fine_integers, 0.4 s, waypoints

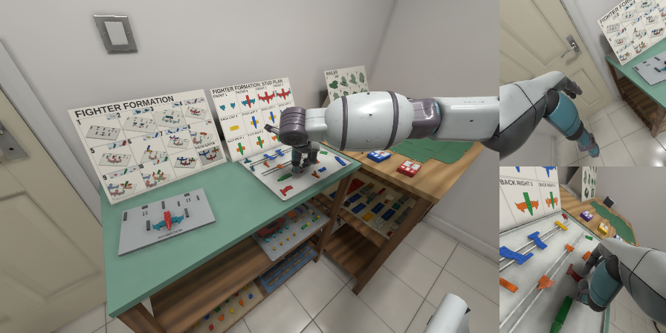R 621 -539 16, 0 -3 -100, 12 -99 3, 5, tips 24 40 133, 26 76 135, 9 54 93. L 541 346 244, 0 0 -100, -100 0 0, 119, tips 22 14 152, 30 -130 154, 6 -130 154. Base. Head -34 36. Camera 250 -49 449, 68 -45 -58, -55 -83 0
62135,-53855,1597,31055,1793,-40,454,2378,4038,13326,2636,7634,13536,880,5429,9277,54094,34556,24356,22214,-22206,-5,11900,2155,1359,15193,2991,-12960,15360,582,-13012,15448,0,0,0,-5872,6234

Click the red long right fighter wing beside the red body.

62412,-53799,197,31119,1668,63,448,2387,4085,13323,2601,7579,13526,879,5428,9287,54171,34508,24382,22207,-22204,1,11900,2155,1359,15193,2991,-12959,15360,582,-13012,15448,-3,22,-1,-5847,6237
